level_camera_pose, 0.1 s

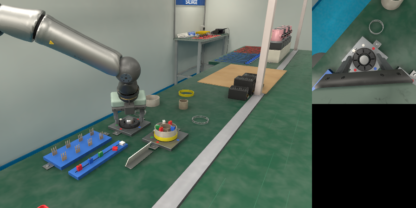R -101 358 744, -8 91 42, 99 0 17, 76. Base. Camera 386, -1 37 93, 100 1 0
R475590436492591542599500517076 B500500500

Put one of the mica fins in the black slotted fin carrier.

R475587436492591542599500517082
